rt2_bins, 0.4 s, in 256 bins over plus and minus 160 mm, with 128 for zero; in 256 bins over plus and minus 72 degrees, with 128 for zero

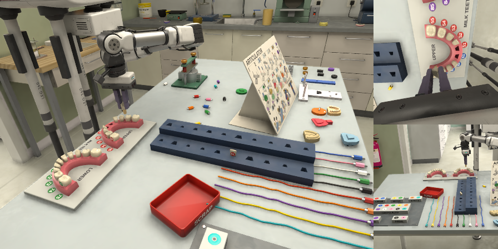R 434 -257 128, 1 1 -100, -99 -16 -1, 15. Base. Camera 973 -930 531, -34 79 -52, 93 37 -5

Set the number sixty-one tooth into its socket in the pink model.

0 84 123 113 128 128 99 255 128 128 128
